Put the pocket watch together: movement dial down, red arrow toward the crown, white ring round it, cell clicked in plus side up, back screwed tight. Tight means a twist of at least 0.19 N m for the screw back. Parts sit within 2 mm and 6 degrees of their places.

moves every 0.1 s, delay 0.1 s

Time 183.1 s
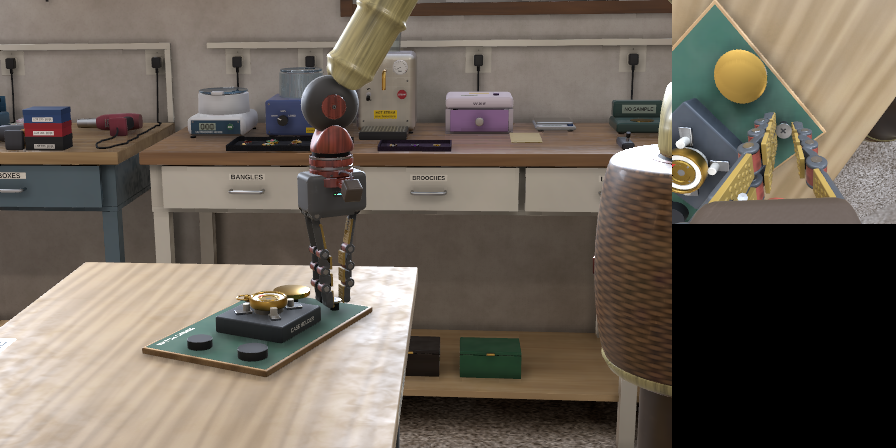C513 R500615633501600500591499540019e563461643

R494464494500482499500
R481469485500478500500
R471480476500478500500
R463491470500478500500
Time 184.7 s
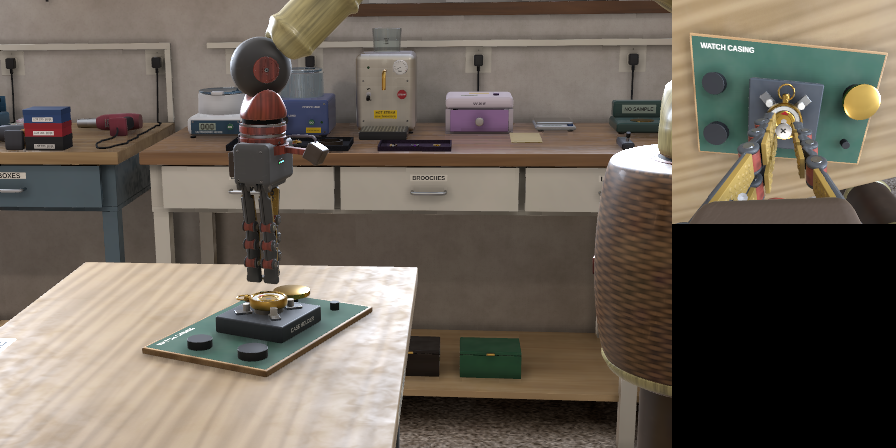C513 R476600614501600501536499593019e558467634

R502510500
R502508500
R502506500
R502504500
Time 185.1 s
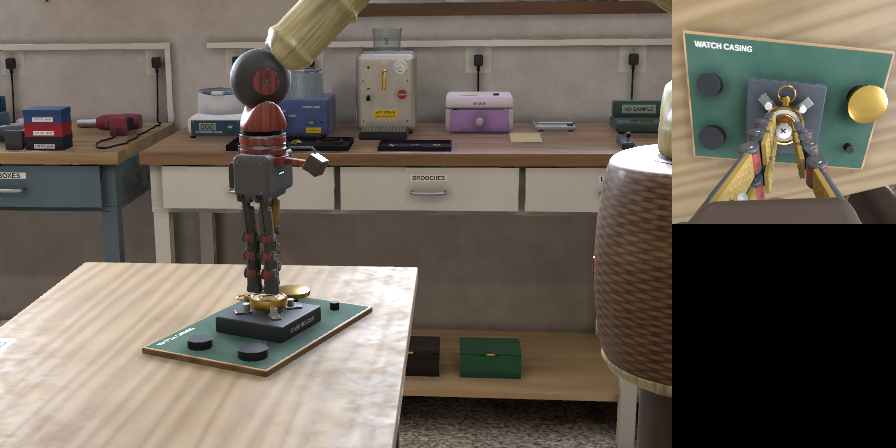C513 R476605614501600501536499593019e557469634

R502502500
R502502501
hold
R501500501
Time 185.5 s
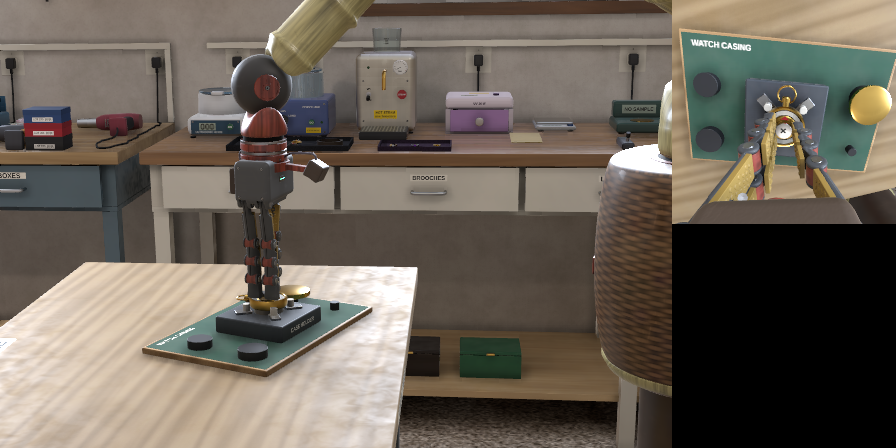C513 R476607614501600501536499593019e556470634

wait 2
R501499500500499500510
R501499500500499500506
R502499500500500500500
hold
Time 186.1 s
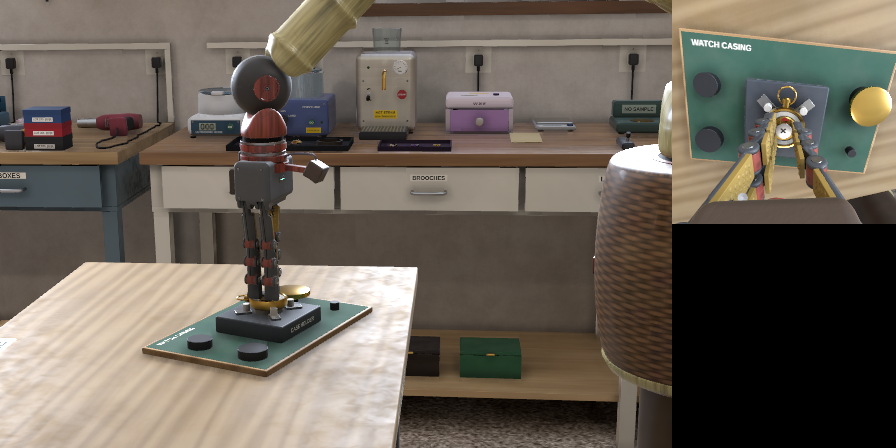C513 R476607614501600501535499594019e556470634

hold
hold
hold
hold
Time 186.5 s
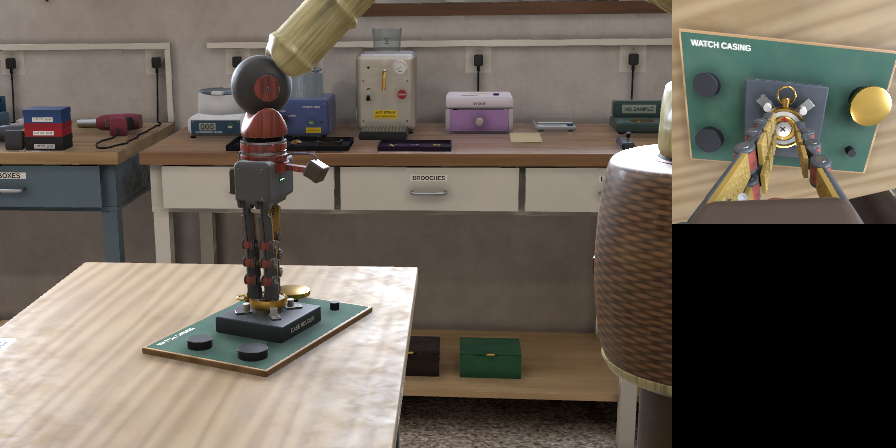C513 R476607614500600501536499593024e556470634

R502498500
R502496500
R502495500
hold
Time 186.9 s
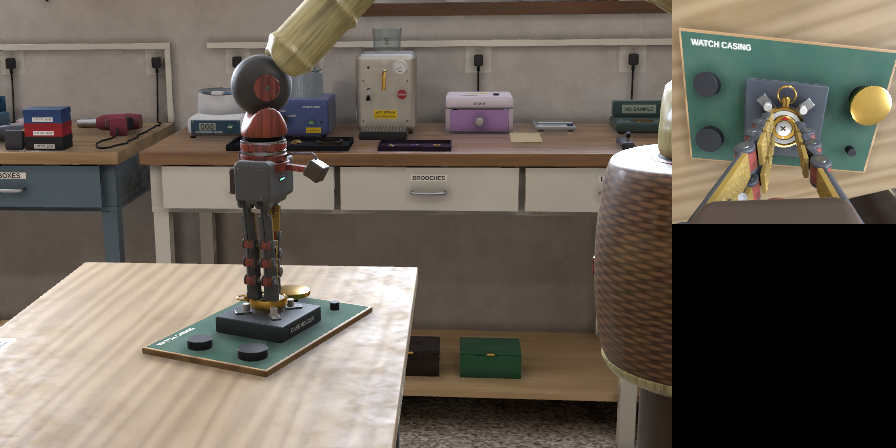C513 R476606614501600501536499593025e556470634

R501497501
hold
hold
R501498500500500500475
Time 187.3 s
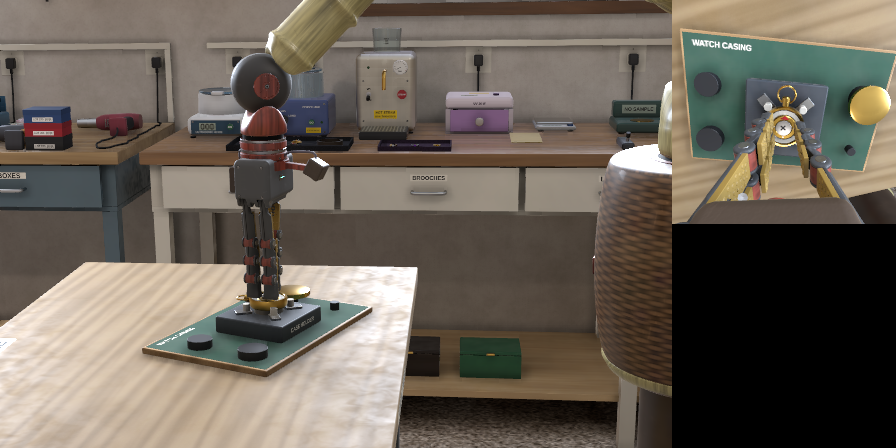C513 R476606614501600501536499593025e556470634

hold
hold
R502497501
hold
hold
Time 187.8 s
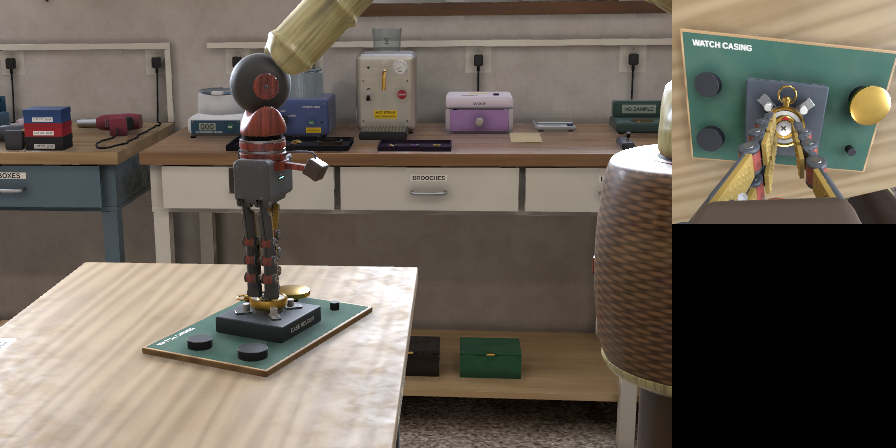C513 R476606614501600501536499593015e556470634

hold
hold
R501499500
R501501500
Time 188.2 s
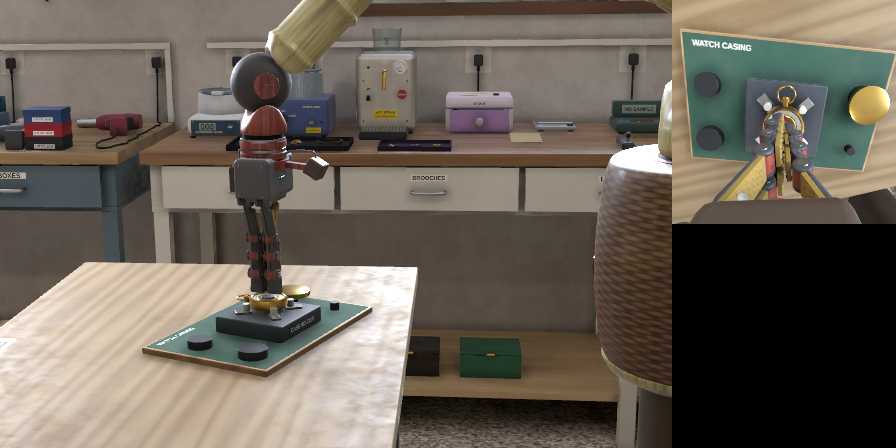C513 R476606614501600501536499593000e556470634

R502502500
R502503500
R502504501
R501504501
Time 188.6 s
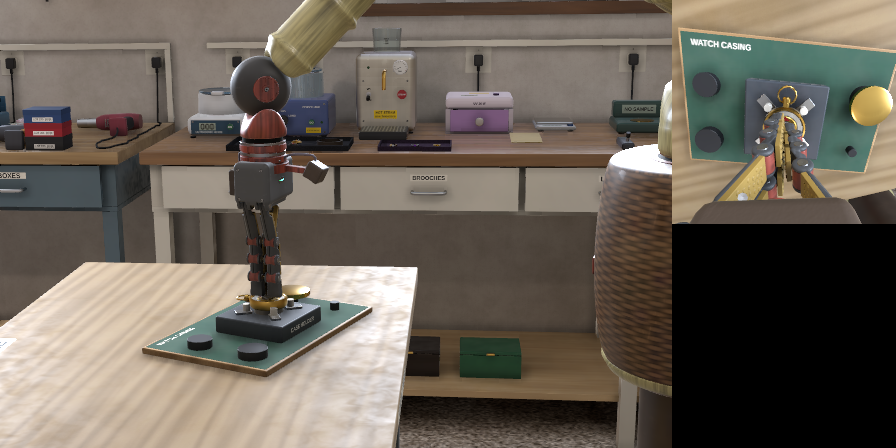C513 R476607613501600501536499593000e556471633

R501506501
R501508501
R502510501
R502512501
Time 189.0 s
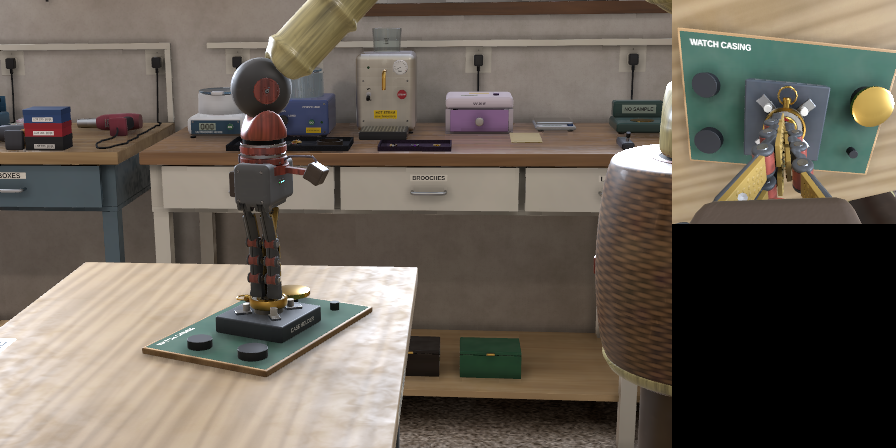C513 R476607613501600500536499593000e555472633

R502514501
hold
hold
R502506501
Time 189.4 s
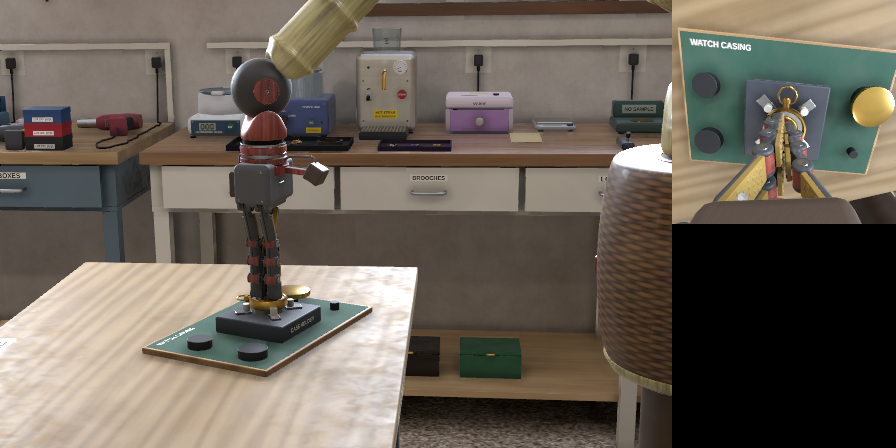C513 R476607613500600500536499593000e555473633

R502498502500498500540
R504490508500491500540
R506483516500481501540
R509482526500471501540
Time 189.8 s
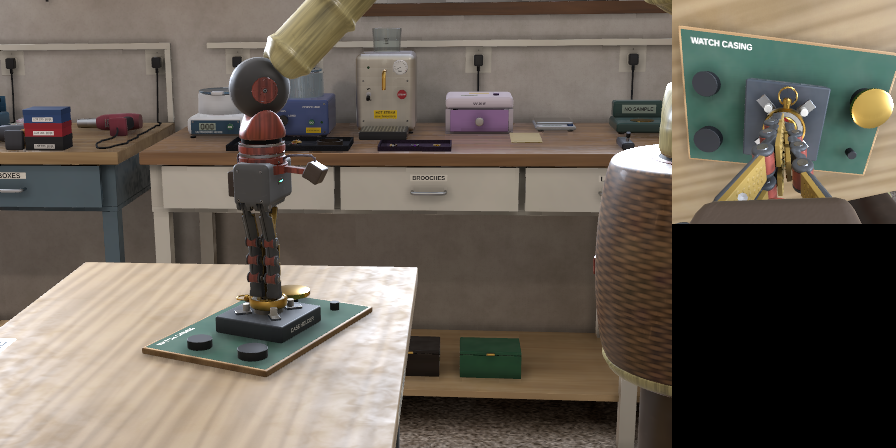C513 R476607614501600501531499595000e556471634

R511486533500465501540
R511494537500462500540
R509498537501461500540
R508502535501460500540
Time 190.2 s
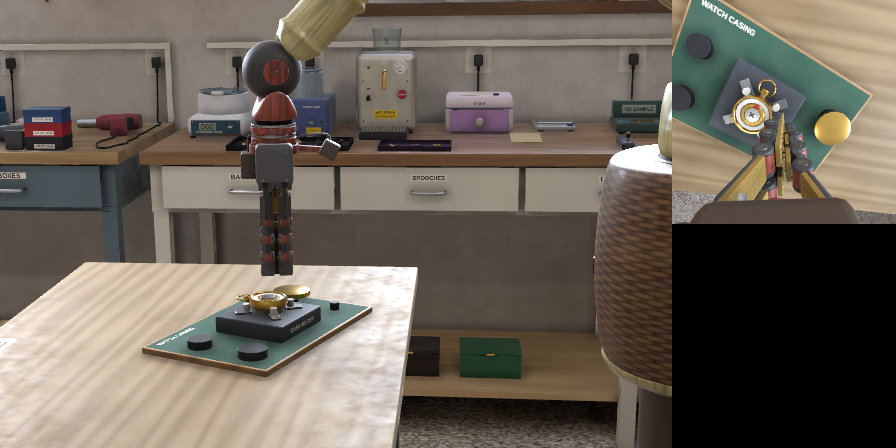C513 R479602626500600500487500599000e559464641

R509504533501460500540
R508507527500460500540
R506509521500460500540
R504510514501460500539
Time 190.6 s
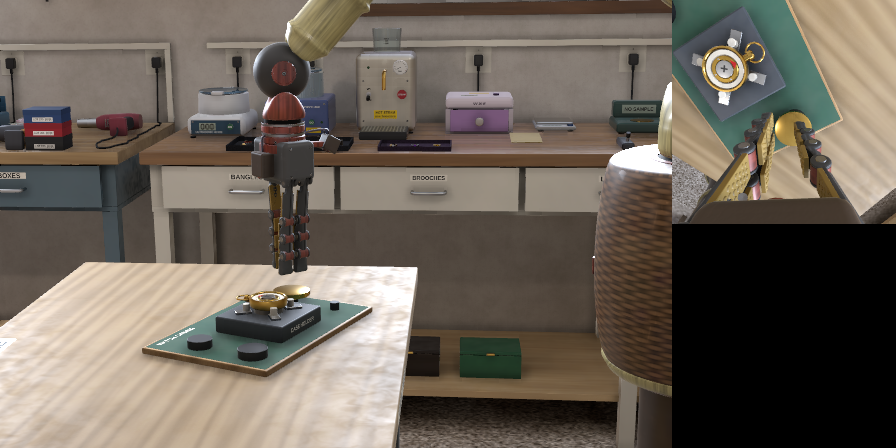C513 R482604639500600500437500578029e560463647

R503508508501461501500
R503505504501464501500
R502502502500468501500
R501500502500478500500
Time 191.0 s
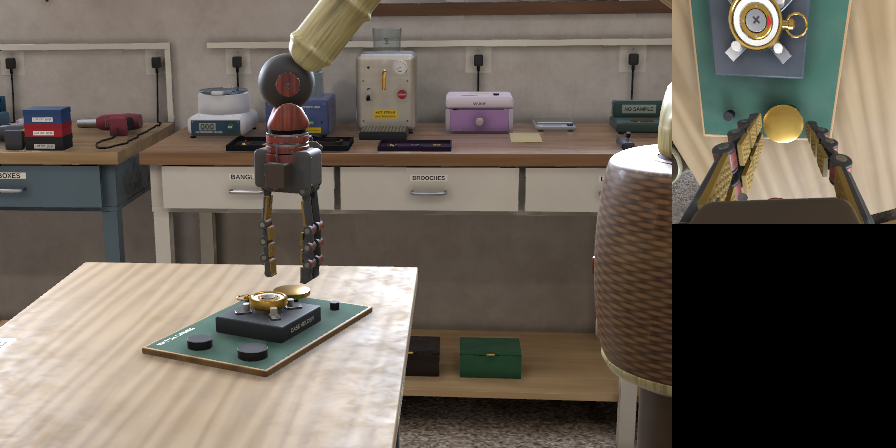C513 R483608643500600501404499529062e559464649

R501500501500488500500
hold
hold
R502498501
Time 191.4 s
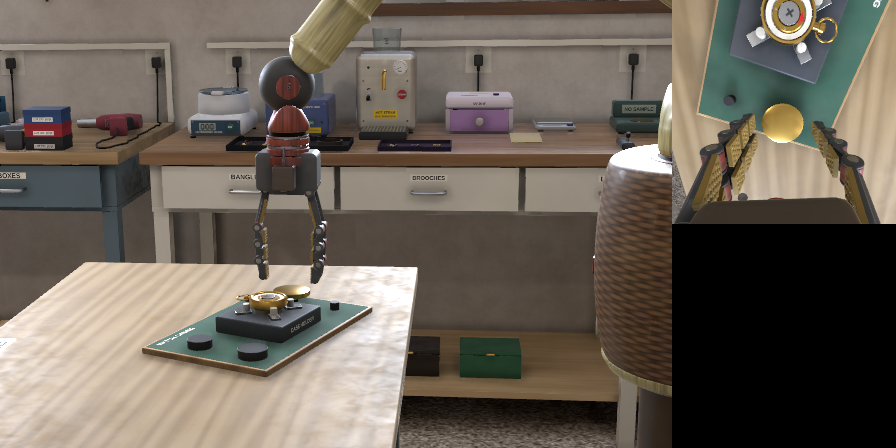C513 R483609643500600500401500514068e558465649

hold
hold
R502502500
R502507500
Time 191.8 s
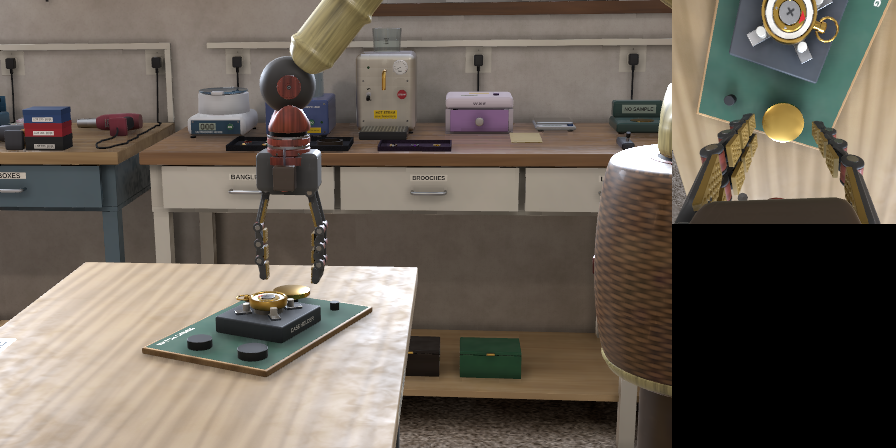C513 R483609643500600500401500514068e559465649

R503510500
R502509500
R502506500
R502503500
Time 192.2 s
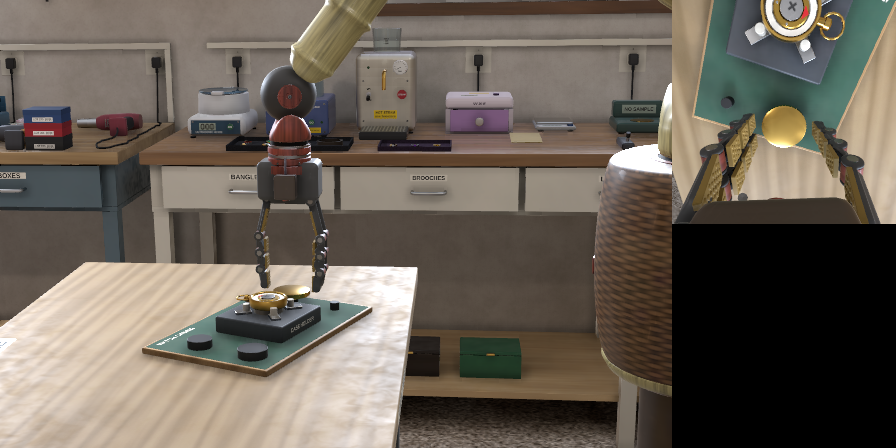C513 R483613643500600500401500514068e557467649

R501501500
hold
R502499501500499500479
R502498501
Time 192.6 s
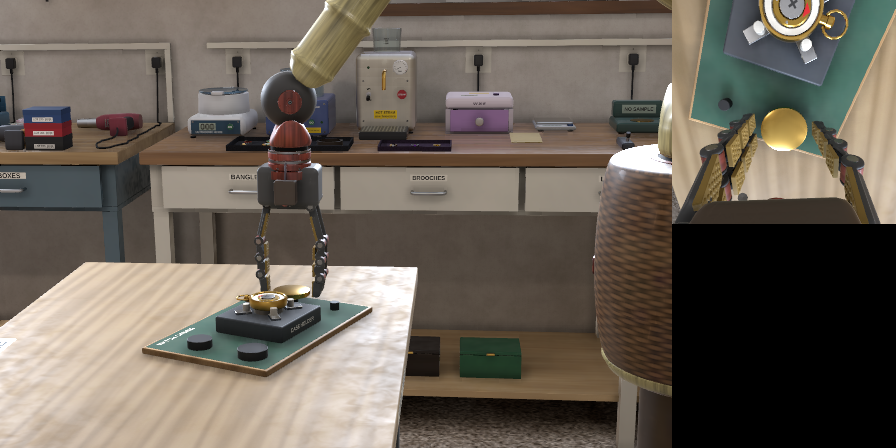C513 R483615643500600500401500514068e557468649

hold
hold
R501498500
hold
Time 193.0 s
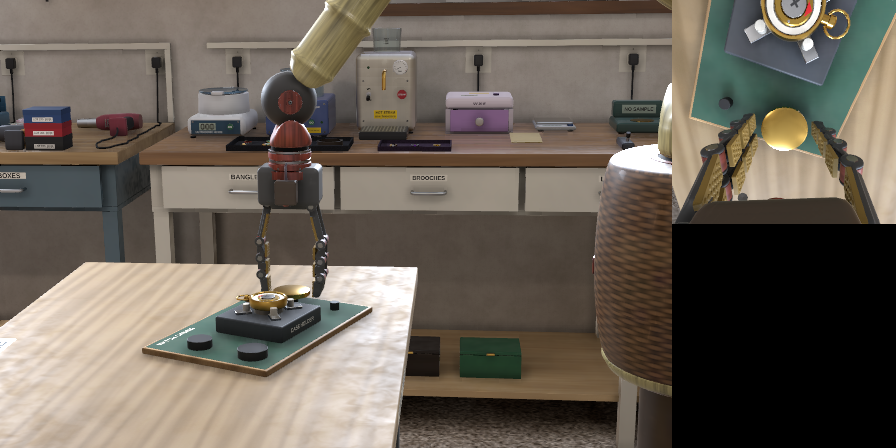C513 R484614643500600501401500513065e557468649

hold
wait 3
R502498500500500500490
hold
hold
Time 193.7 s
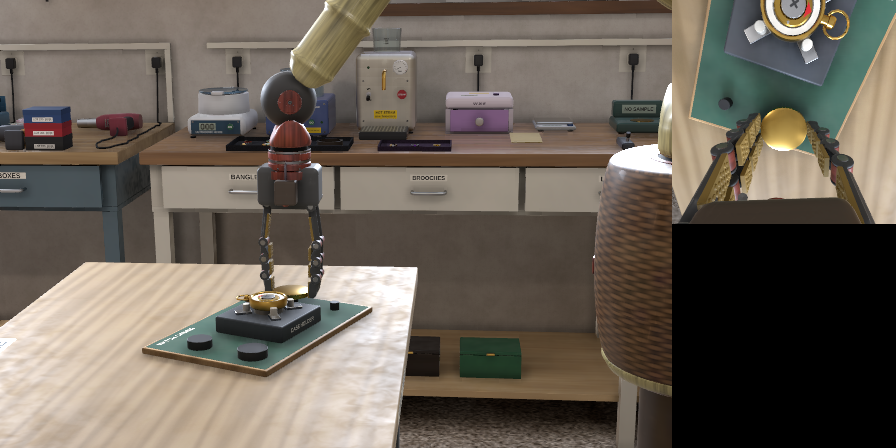C513 R483614643500600501401500513055e557468649

R501498501
hold
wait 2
R502489500500495501500
R501478500500488501500
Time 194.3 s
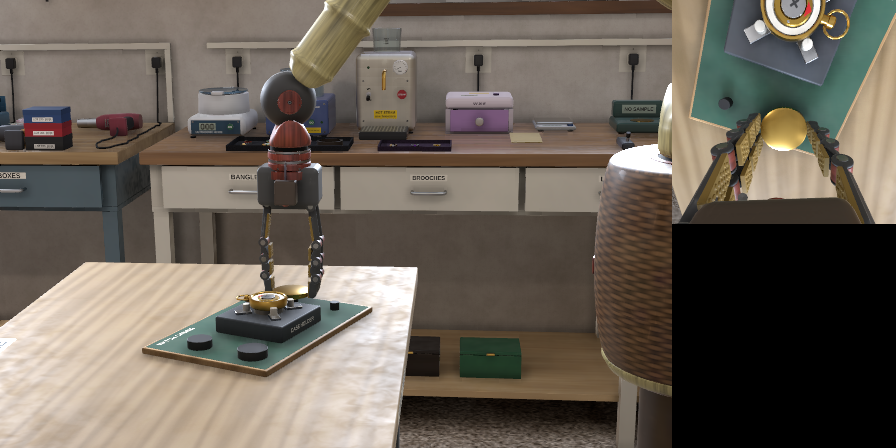C513 R483614643500600501401500513055e557468649

R500464497500475501500
R499459492500464500500
R496465477500458500500
R492476463500457499500
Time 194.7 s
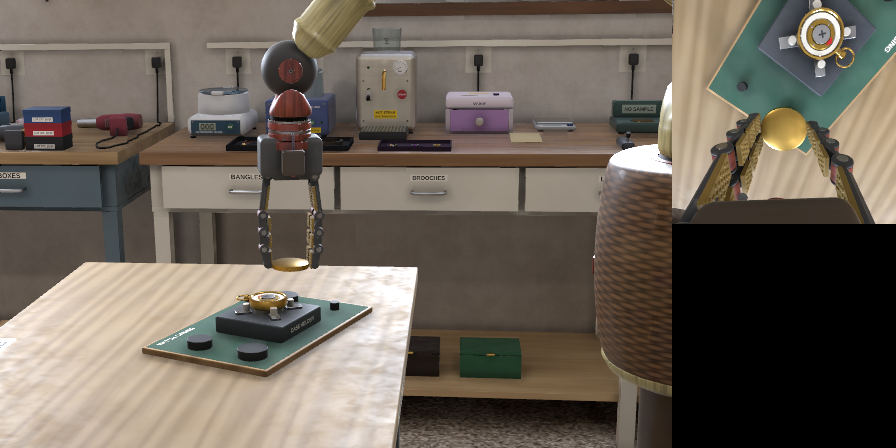C513 R483601641499600500403499475055e561461649

R490489453501456500500
R488495451500456500500
R491499458500456500500
R493498467499457501500
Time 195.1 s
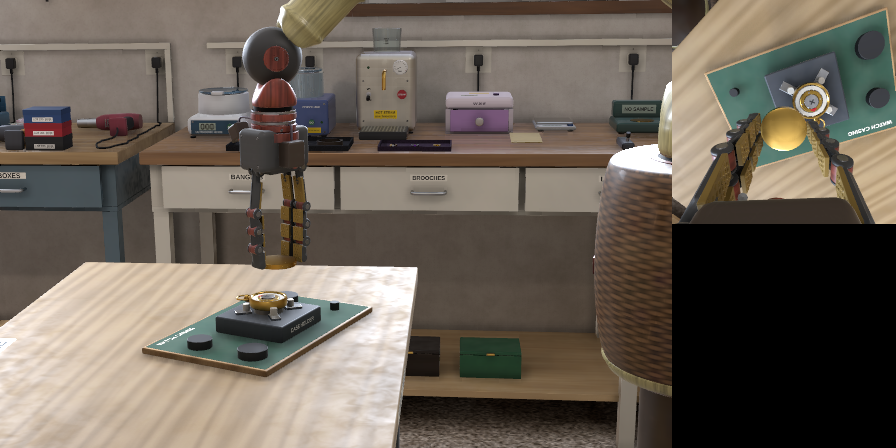C513 R478598621500600501441501419055e560463638

R497498479499460501500
R499497487499465501500
R500498494499476500500
R500498497499487500500
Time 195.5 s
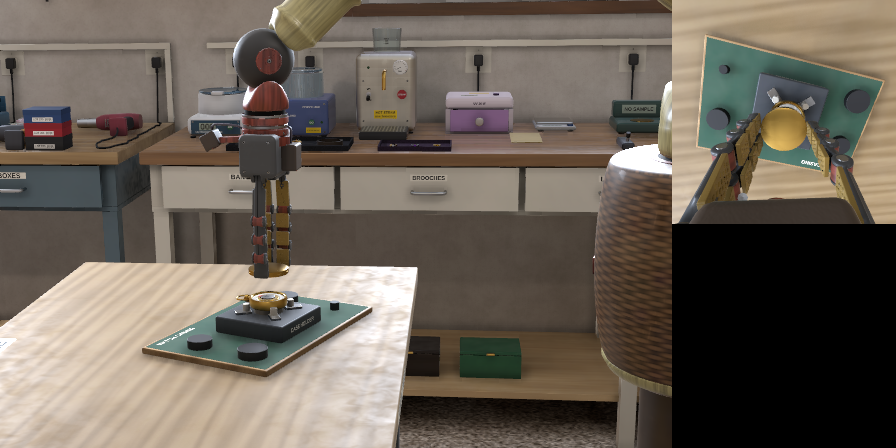C513 R476598614499600500482500402055e559464635

R501499499500495500500
hold
hold
hold
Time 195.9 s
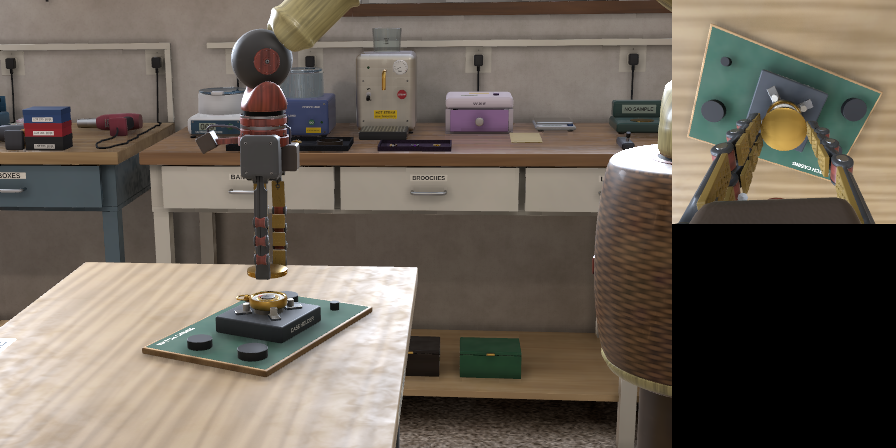C513 R476598614500600499490499401055e559465635

R502503500
R502509500
R502513500
R501512500
R501508500
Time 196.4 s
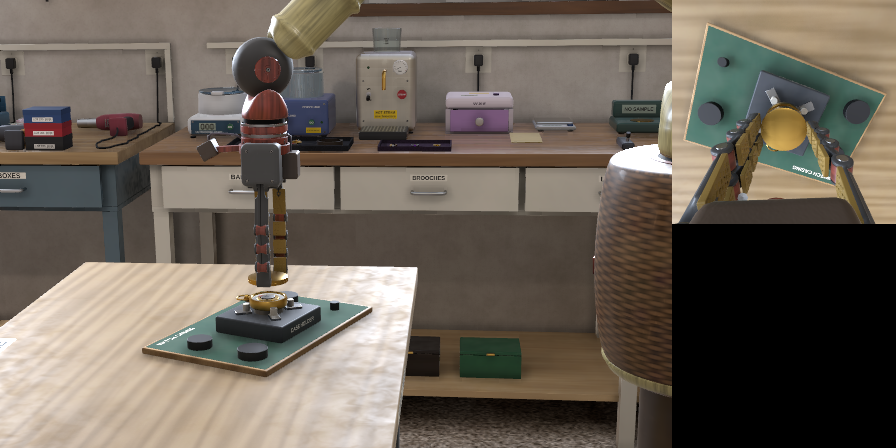C513 R476602614500600499490499401055e558468634

R501505501
R501503501
R502502501
R501501500
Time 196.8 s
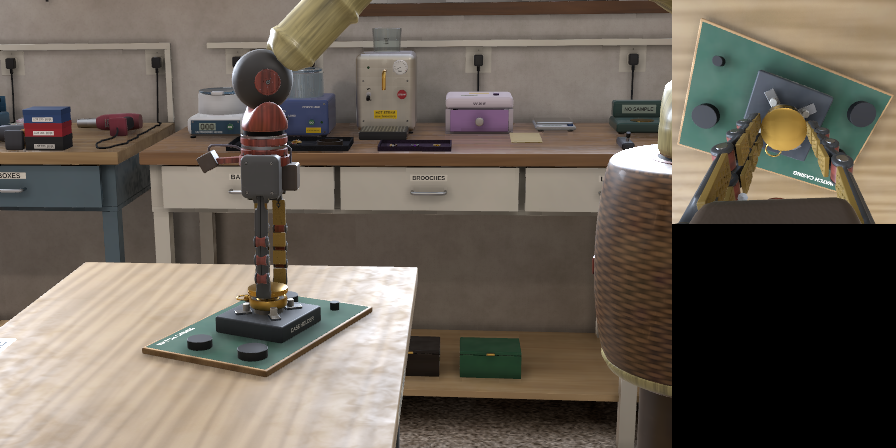C513 R476605614500600499490499401055e557469634

hold
hold
R501498501500515500500
R501499501500532500500
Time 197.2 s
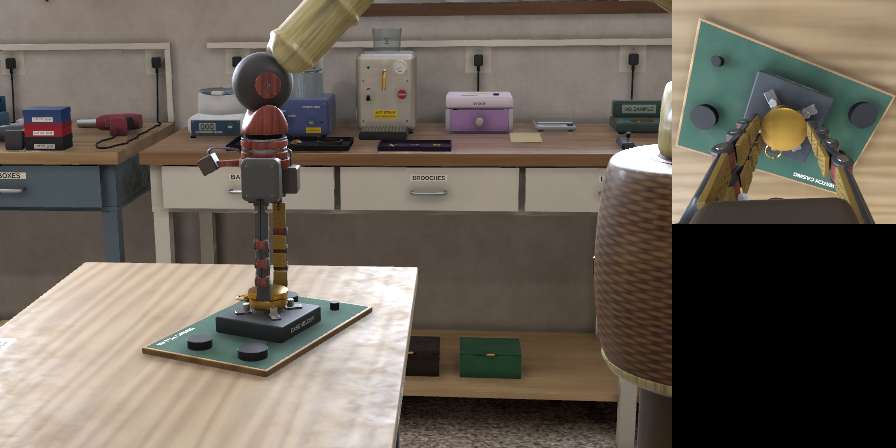C513 R476606614500600500489500401055e557470634

R501499501500546500500
R501499500500553500500
R501499500499556500500
R501499500499557500500
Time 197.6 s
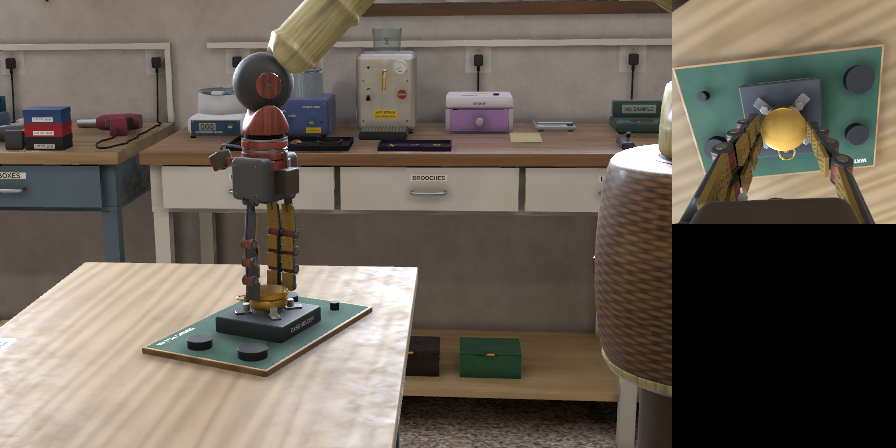C513 R476606614500600500438500421055e557470634

R501498500500557500500
R501498500500557500500
R501498500500557500500
R501498501499557500500
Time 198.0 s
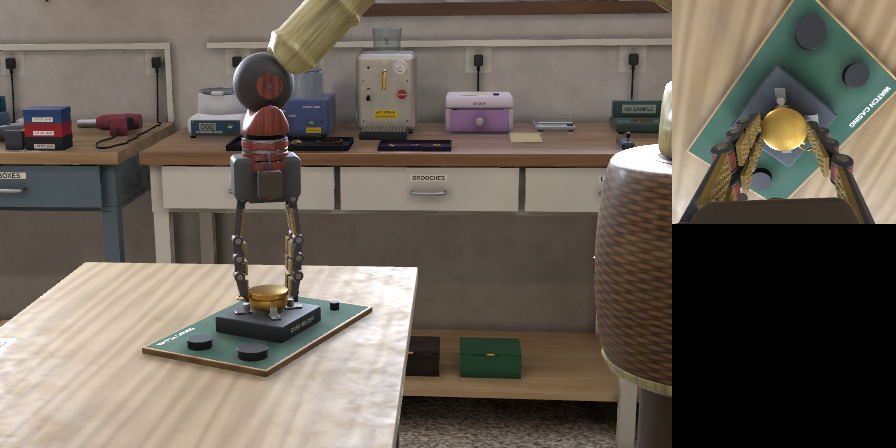C513 R476606614499600501400499498055e557470634

R501498501499557500500
R501498500499557500500
R501498500499557500500
R501498500499557500500
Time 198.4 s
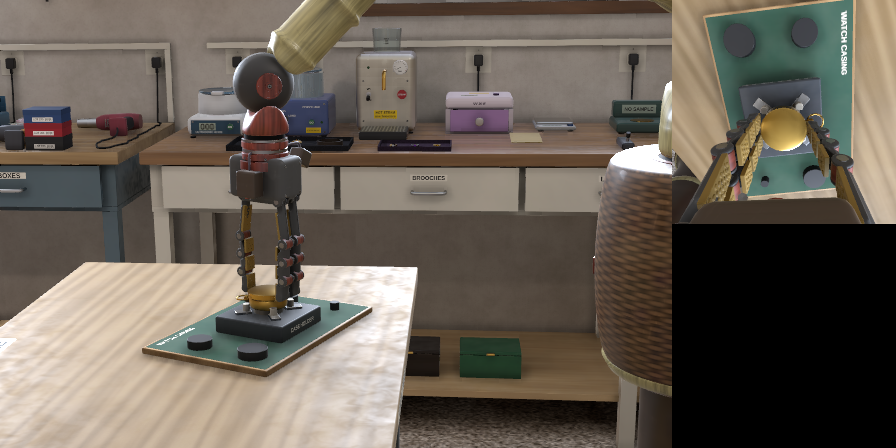C513 R476606614500600501422499562055e557470634

R501498500499557500500
R501498500499557500500
R501498501499557500500
R501498501499557500500
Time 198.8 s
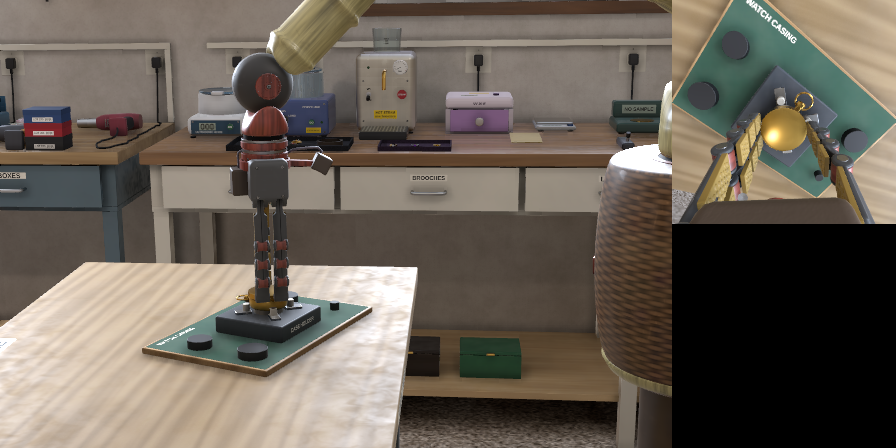C513 R476606614500600501489499599055e557470633

R501498501499557500500
R501498501499557500500
R501498501499558500500
R501498501499558501500
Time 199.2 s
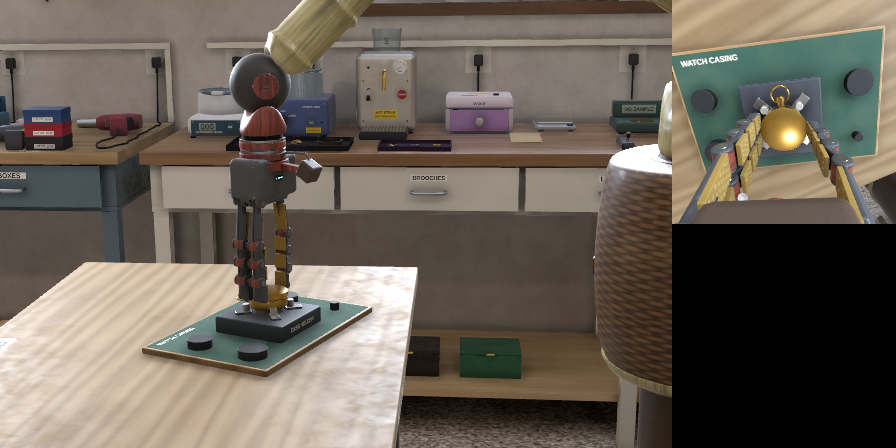C513 R476606614501600501563498578055e556470634

R501498501500557501500
R501498501500557501500
R501498501500557500500
R501498501500557500500
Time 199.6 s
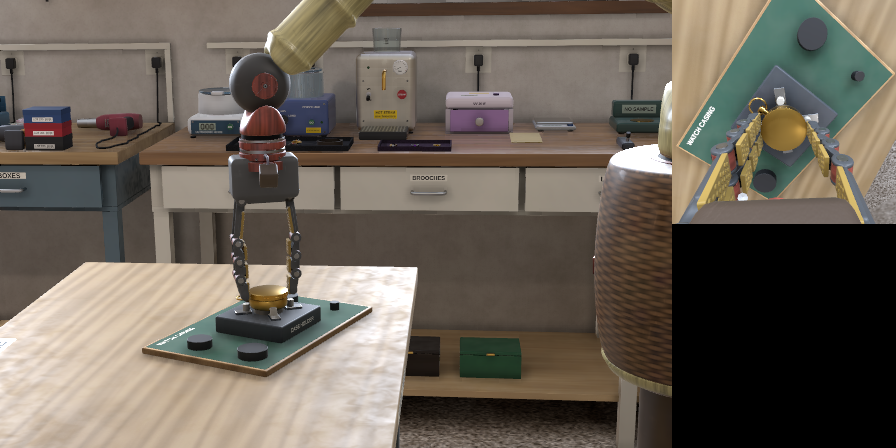C513 R476606613501600500600499510055e556470634

R501498501500557500500
R501498501500555500500
R501498501500546500500
R501498501500534500510
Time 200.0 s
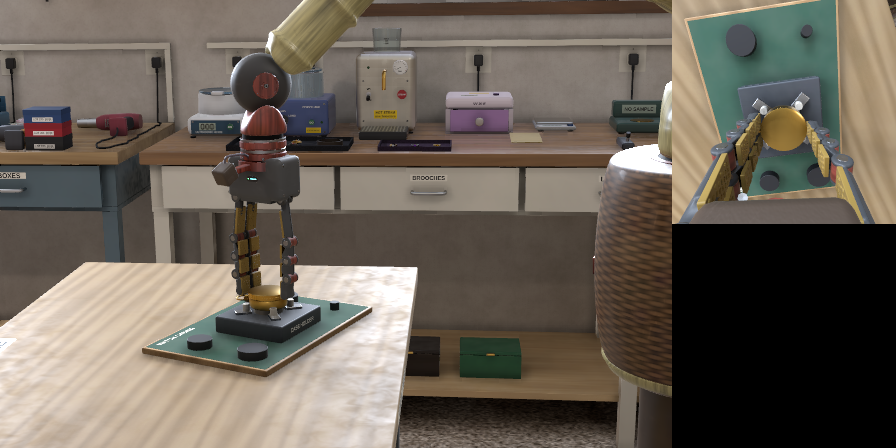C513 R476606614501600499577499437055e556470634

R501498501500519500508
hold
hold
R502498500
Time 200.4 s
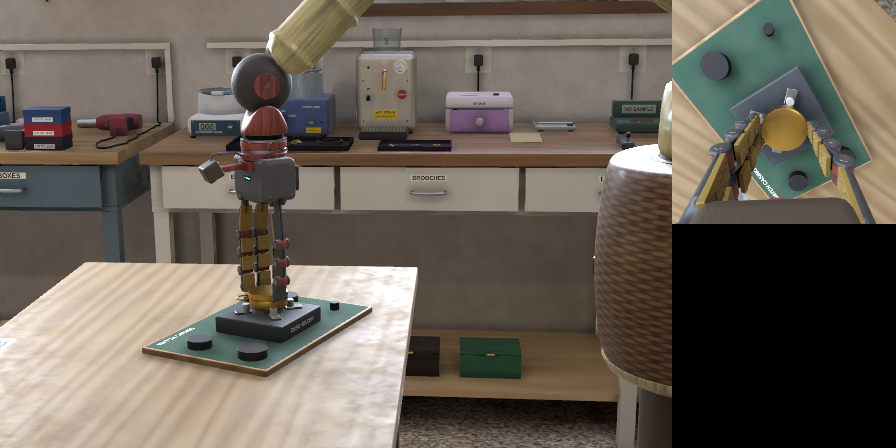C513 R476606614500600499553499415060e556470634

hold
R502498500500497500500
R502498500500485500500
R502498500500470501500
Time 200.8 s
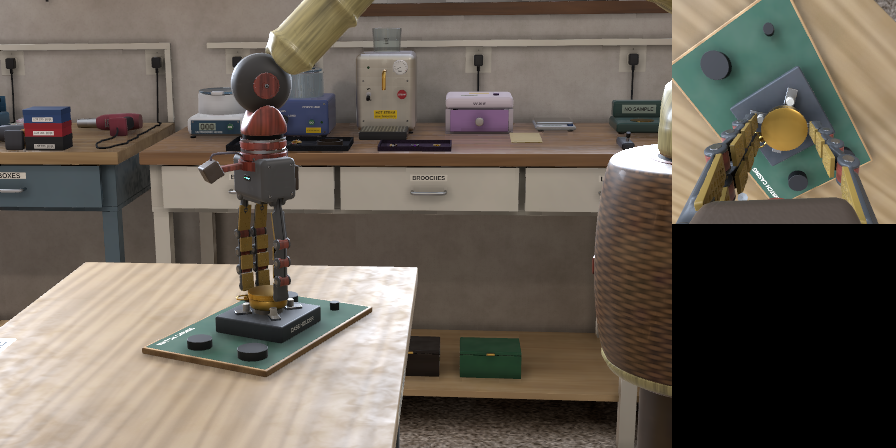C513 R476606614500600499554499416063e557470634

R502498500500457501500
R502498501500449500500
R502498501500446500500
R501498501500445500500
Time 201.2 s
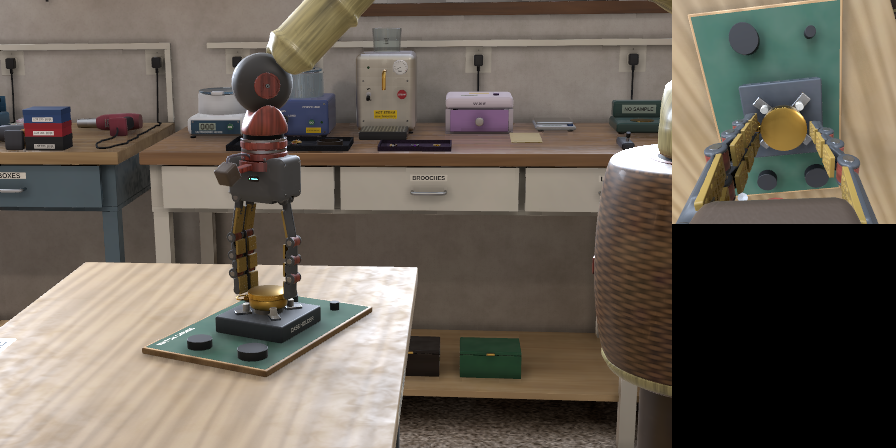C513 R476606614500600500589499455063e557470634

R501498500500444501500
R501498500500444501500
R502498500500445501500
R501498501500445500500
